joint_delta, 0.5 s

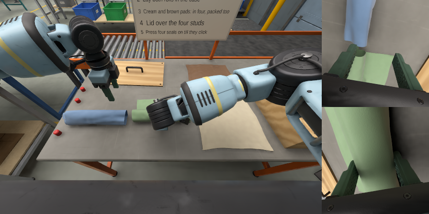R joints 121 11 -111 112 51 -80 20, 487 -4 31, 54 -1 -84, -84 0 -54, 56. L joints 122 40 -88 99 93 -93 -30, 525 192 144, 1 0 -100, 100 0 1, 61. Torso joints 383. Base. Head 0 53. Camera 197 0 477, 60 0 -80, 0 -100 0

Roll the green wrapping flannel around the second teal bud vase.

R501511529463599525426494 L497500499500499502500500 T502 B500500500
